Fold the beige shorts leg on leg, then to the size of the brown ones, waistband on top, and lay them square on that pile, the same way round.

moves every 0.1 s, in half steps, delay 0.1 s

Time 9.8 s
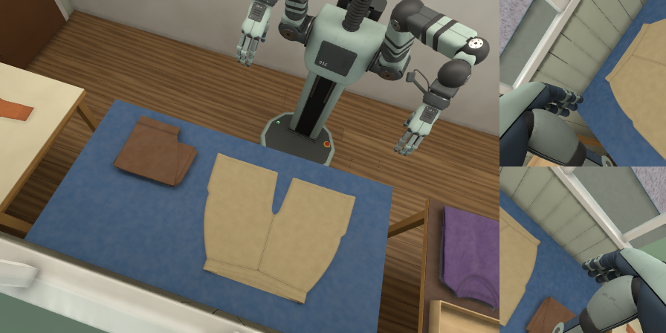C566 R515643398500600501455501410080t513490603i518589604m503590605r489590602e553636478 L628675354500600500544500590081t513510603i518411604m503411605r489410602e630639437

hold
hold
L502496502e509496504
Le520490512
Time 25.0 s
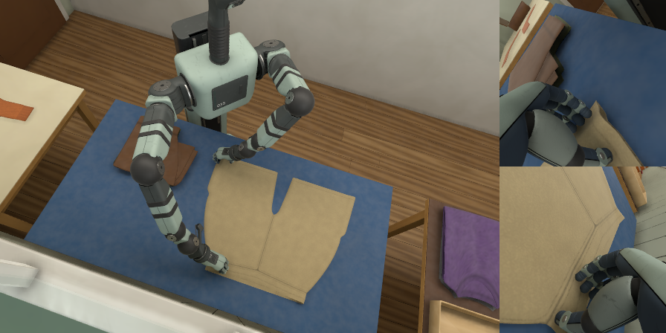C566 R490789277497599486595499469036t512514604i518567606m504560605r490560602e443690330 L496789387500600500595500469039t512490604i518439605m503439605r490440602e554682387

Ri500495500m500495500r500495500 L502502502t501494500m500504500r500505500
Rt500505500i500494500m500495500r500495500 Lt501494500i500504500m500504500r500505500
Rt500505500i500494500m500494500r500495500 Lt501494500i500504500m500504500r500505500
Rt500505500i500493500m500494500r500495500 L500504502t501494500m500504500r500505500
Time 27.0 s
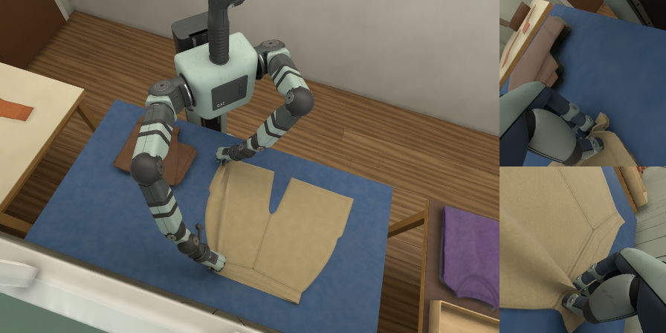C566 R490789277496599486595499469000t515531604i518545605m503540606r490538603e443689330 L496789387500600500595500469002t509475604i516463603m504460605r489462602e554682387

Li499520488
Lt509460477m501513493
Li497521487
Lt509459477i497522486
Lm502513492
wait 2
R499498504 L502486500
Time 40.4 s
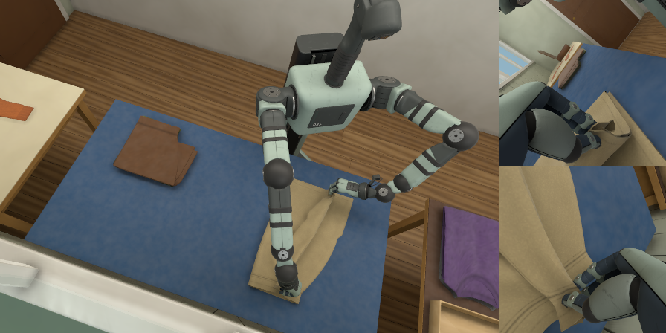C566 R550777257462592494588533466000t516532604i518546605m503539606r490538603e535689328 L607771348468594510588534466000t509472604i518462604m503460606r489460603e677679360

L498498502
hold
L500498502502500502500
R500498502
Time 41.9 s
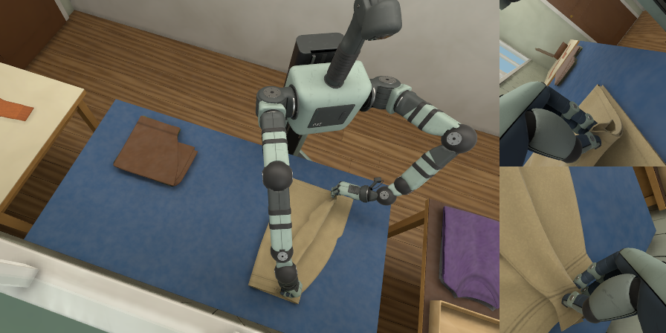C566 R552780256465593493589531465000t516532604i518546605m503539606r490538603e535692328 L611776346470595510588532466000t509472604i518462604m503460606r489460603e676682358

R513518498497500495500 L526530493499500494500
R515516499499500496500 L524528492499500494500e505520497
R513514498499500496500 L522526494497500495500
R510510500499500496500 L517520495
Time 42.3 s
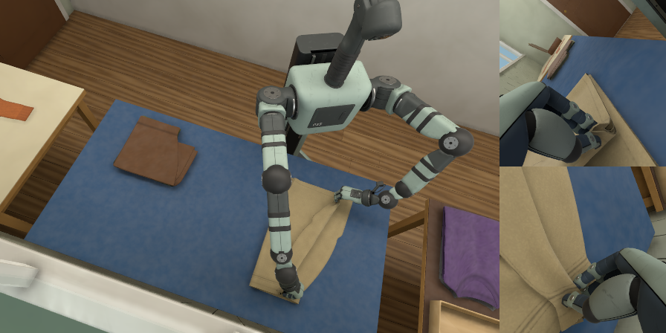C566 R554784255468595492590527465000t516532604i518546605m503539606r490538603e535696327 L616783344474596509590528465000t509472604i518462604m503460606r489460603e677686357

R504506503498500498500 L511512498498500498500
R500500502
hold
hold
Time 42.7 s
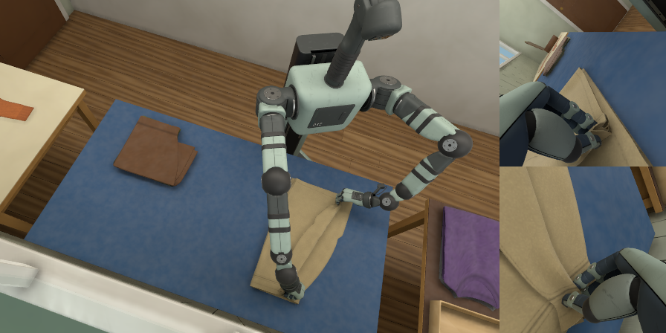C566 R556786255470595491590525465000t516532604i518546605m503539606r490538603e535698327 L619786343475597508590526465000t509472604i518462604m503460606r489460603e677687357

Rt503537477r500501500 Lt509460477i496522486m502514491
Rt501527486i498486493m501496496r499507501 Lt507469486i498512493m501505495r500495500
Rt498503498i499504499m500511499r499516501 Lt504492498i500490502m500490499r500488501
Rt497484500i501515500m500520500r500524500 Lt503511500i501478501m500481500r500477500
Rt497480501i503516500m501522501r500516499 Lt503516501i500479501m500478500r501482500
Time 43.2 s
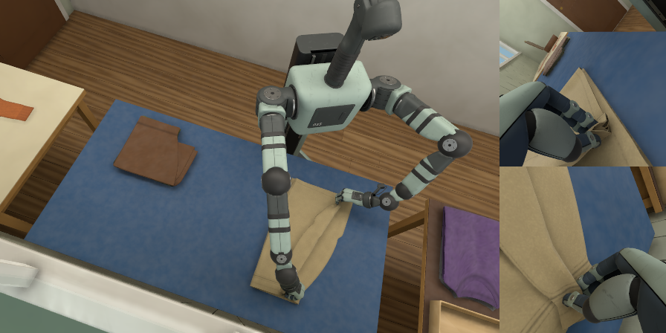C566 R556786255470595491590525465000t516533604i515549605m503542605r489544603e535699327 L619786343475597508590526465001t510471604i518459605m504456606r489455603e677687357

Rt497478501i502515500m501518500r501508499 Lt502518501i499480498m500483499r501490499
Rt499490500i500506500m500508500r501505499 Lt501508500i499491499m500493499r501495499
Rt500498500i500501500 Li499497500r500497499
Rt500502500m500499500 Lt500499500
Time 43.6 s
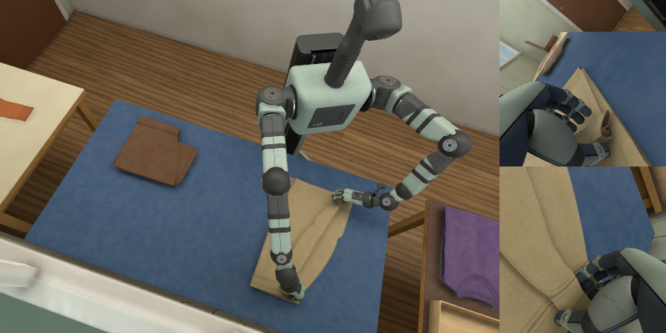C566 R556786255470595491590525465039t513513604i518565605m504565605r489561602e535699327 L619786343475597508590526465039t513486604i518435605m504435605r490438603e677687357

Ri500499500
Li500501500
Rt500501500
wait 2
R506498503499500496500 L504498499499498496500
R512498502498500491500 L509498496498498491500
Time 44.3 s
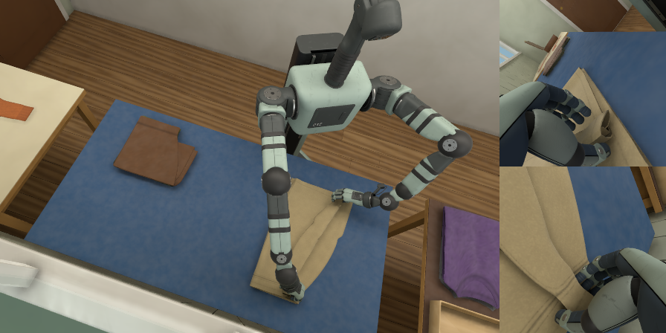C566 R556786254470595491590525465036t513515604i518564605m504564605r490564602e535699327 L619786343476597508590526465037t513485604i517436605m503436605r489436602e677687357

R516498503498502487500 L511500494496498489500
R518498501499502485500 L514500492496498487500
R518498501497502485500 L514498491497498485500
R520498502495502485500 L516498491495498485500
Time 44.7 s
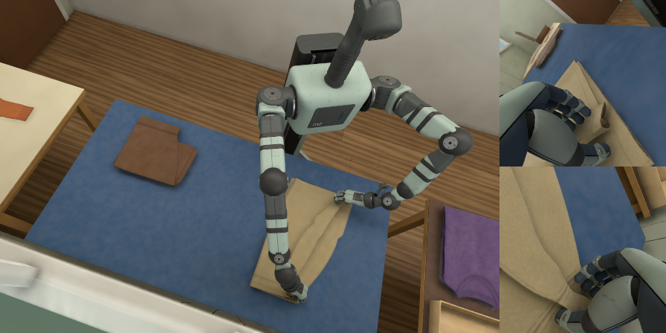C566 R560786254479597490592516464036t513515604i518564605m504564605r490564602e534700327 L622786341484599505592517466037t513485604i517436605m503436605r489436602e676684357

R522498500495502483500 L516500489495498485500
R522498500497502483500 L518500489495498483500
R522498500497500483500 L518500489495498483500
R520498502495500483500 L516498491495498485500
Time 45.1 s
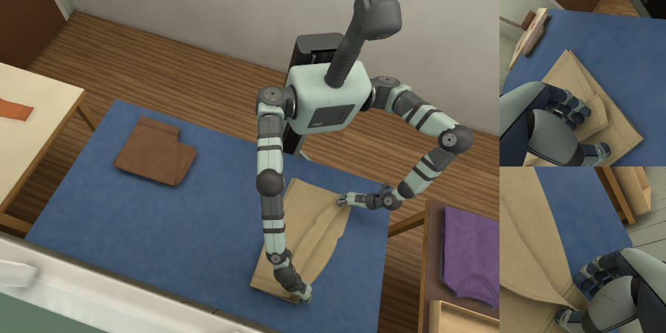C566 R565786253491599487592504462036t513515604i518564605m504564605r490564602e531702327 L626786338496600501594504467037t513485604i517436605m503436605r489436602e672680357

R520498502495502483500 L514498491495498485500
R518498501497502485500 L516498491495498485500
R516498501498502487500 L514500492496498489500
R514498501498502489500 L511500494498498491500
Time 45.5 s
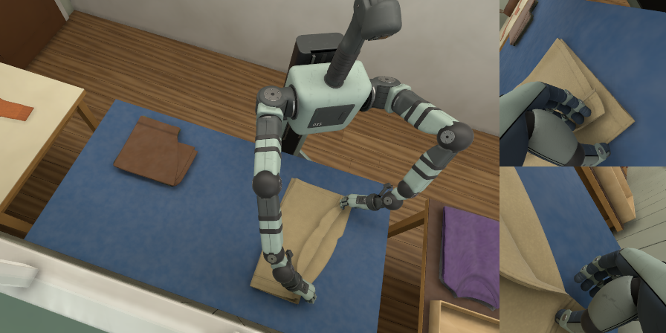C566 R569786253501599485592493461036t513515604i518564605m504564605r490564602e529705327 L629786336505600498595494468037t513485604i517436605m503436605r489436602e669676357

L507500497499498494500
R501498504498500498500
R499498504
hold
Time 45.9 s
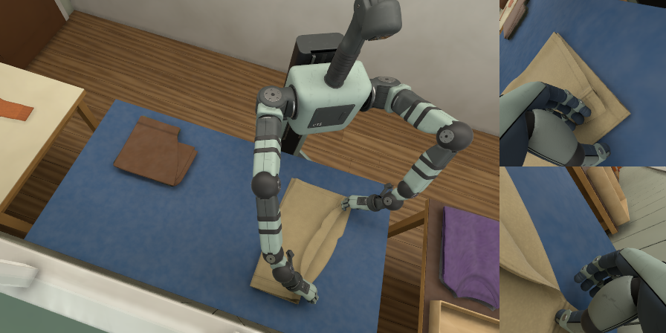C566 R571786252506598484591488461036t513515604i518564605m504564605r490564602e529706327 L631786335510599497595490470037t513485604i517436605m503436605r489436602e667675357

hold
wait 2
R501498506
hold
R501498504
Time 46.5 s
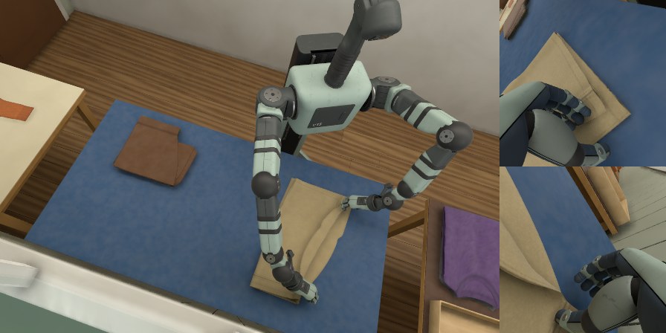C566 R571786253506598484591488461036t513515604i518564605m504564605r490564602e529706327 L631786335510599497595490470037t513485604i517436605m503436605r489436602e667675357

hold
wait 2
R510498510t500497500i500503500m500504500r500504500 L506500501
R521498518t500493500i500507500m500507500r500508500 L510500500
R528496522500502500500t500490500i500510500m500510500r500510500 L515500499500500502500
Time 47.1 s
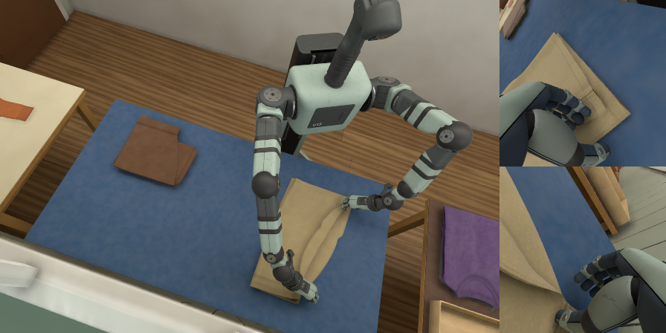C566 R572786253506598484591488461037t513515604i518564605m504564605r490564602e529705327 L631786335510599497595490470037t513485604i517436605m503436605r489436602e668675357

R532496523t500488500i500511500m500511500r500511500 L517502497
R534498525500502500500t500488500i500511500m500511500r500511500 L517502497
R533498527500502500500t500488500i500510500m500511500r500511500 L517500495
R533498529500502500500t500491500i500508500m500509500r500509500 L519498496500500502500
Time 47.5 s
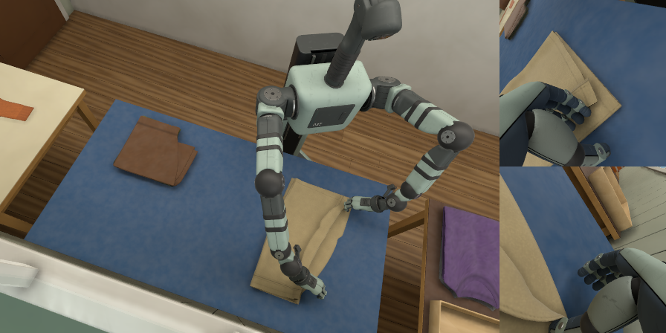C566 R578786257505598484591488460063t512502605i518577605m504577606r490577602e531701327 L634787334509600497595491469037t513485604i517436605m503436605r489436602e669676357

R535498529500502500500i500505500 L519498498
R537498530500502500500 L521498498500498502500
R541498530500502500500e512492502 L523496496
R541498532500504500500e514490503 L521494498502498502500
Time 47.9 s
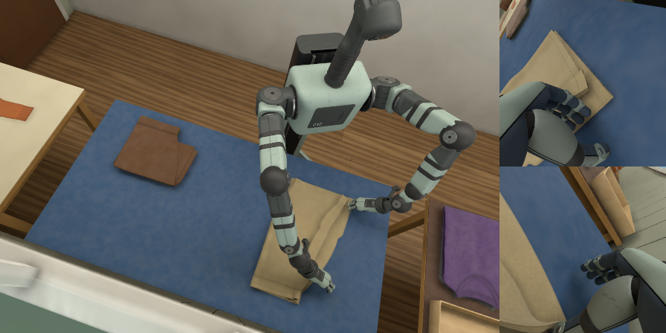C566 R586786263505599484590488458080t512493604i518586605m503586606r490586602e535697327 L638787333508600497595492470037t513485604i517436605m503436605r489436602e672676358

R538498534 L516492499
R540498536500502498500 L514488503500496502500
R540498536500502498500 L514482503
R539498538500504500500 L513478505500496500500
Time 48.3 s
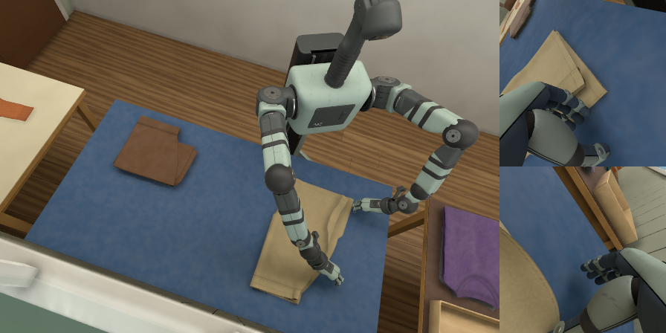C566 R595786269505599484589488456080t512493604i518586605m503586606r490586602e538694327 L642785332506600498596493472037t513485604i517436605m503436605r489436602e674676360

R539498538 L513474507500496502500
R537498540500502500500 L513472509502496502500
R536498544500504498500 L511472506502496502500
R534498543 L509474508500496502500
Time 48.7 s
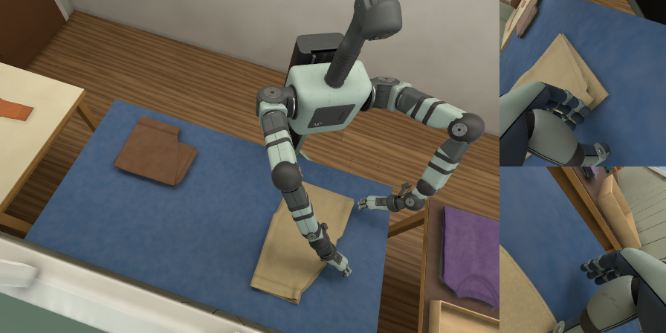C566 R604786277505599484588488454080t512493604i518586605m503586606r490586602e543691328 L646780333505600498597495474037t513485604i517436605m503436605r489436602e677672363

R532498543500502500500 L507474507500496502500
R530500545500502500500 L507476507500494500500
R530498547500504498500 L507476507502494500500
R526498544 L504476509502494502500
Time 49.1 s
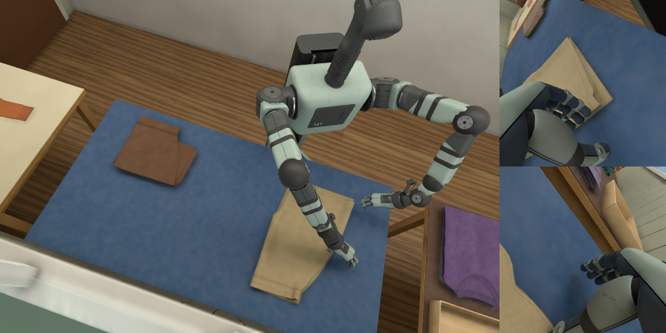C566 R611786286505599484587487452080t512493604i518586605m503586606r490586602e547689329 L648775334504600498597496478037t513485604i517436605m503436605r489436602e679668367

R526498544500502500500 L504476509500494502500
R526498544500502500500 L505476507500494502500
R525498540500504500500 L505478507500494502500
R515500525 L503486505
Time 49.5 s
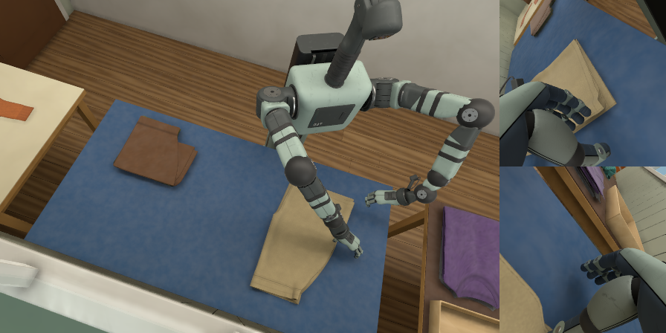C566 R617786294505598483586487450080t512493604i518586605m503586606r490586602e552687331 L649770335502600499598497482037t513485604i517436605m503436605r489436602e681665371

hold
hold
hold
hold
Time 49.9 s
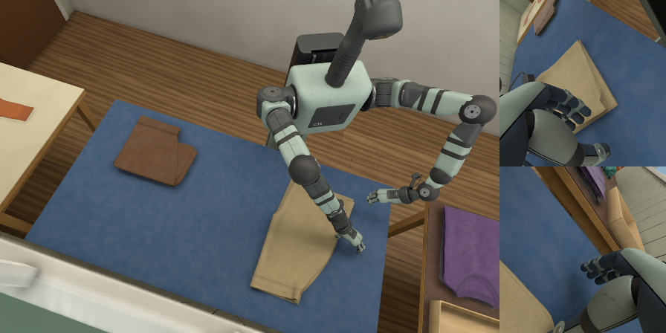C566 R620786298505599484585487449080t512493604i518586605m503586606r490586602e554686331 L650768336502600499599498484037t513485604i517436605m503436605r489436602e682664373

hold
R498498502 L497498504
hold
R496498499
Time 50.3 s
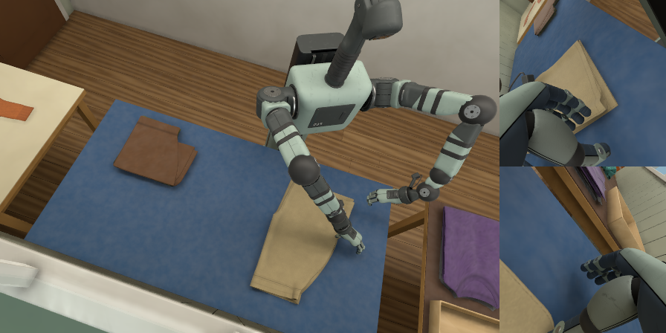C566 R620786297505599484585487449080t512493604i518586605m503586606r490586602e554686331 L649768336502600499599498484037t513485604i517436605m503436605r489436602e682664373

hold
hold
hold
R498490502500502498500t500504500i500498500m500497500r500497500 L500496490500492500500t500504500i500496500m500497500r500496500
R496482499502506498500t500508500i500495500m500494500r500493500 L501494476502484500500t500507500i500493500m500493500r500493500
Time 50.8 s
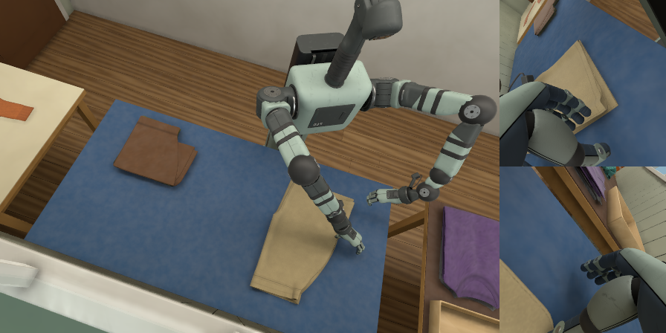C566 R619786297505599484585487449080t512493604i518586605m503586606r490586602e553686331 L649768336502600499599498484037t513485604i517436605m503436605r489436602e682664373

R495478495504508499500t500510500i500492500m500491500r500490500 L502492468502478500500t500507500i500493500m500493500r500493500
R495476493504508499500t500510500i500491500m500490500r500489500 L503492464502476502500
R495476493502508498500t500505500i500491500m500496500r500495500 L501494462500474502500
R493476493502510498500t500504500i500496500m500495500r500496500e488492500 L501494462500474502500
